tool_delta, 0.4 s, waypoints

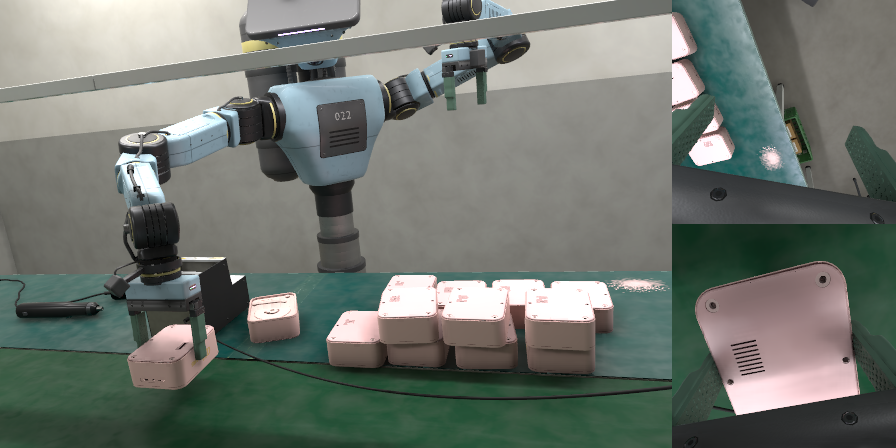R -317 392 822, -2 99 -10, -95 1 30, 98. L 297 80 1306, 0 100 0, 74 0 67, 110. Camera 475, -3 25 97, 99 11 0

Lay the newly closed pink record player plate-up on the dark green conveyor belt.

R499500502500500500490 L500500500
